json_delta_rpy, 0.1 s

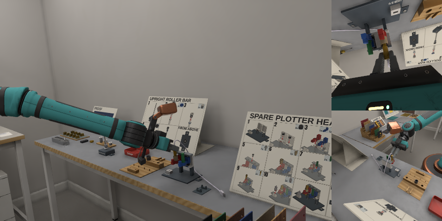R 823 -135 126, 84 25 -47, -29 96 0, 15. Camera 286 -1141 491, 45 88 -18, 88 -46 -8

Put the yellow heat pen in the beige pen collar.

{"arm": {"position": {"x": 0.1, "y": 0.2, "z": -2.9}, "grip": 0.11}}
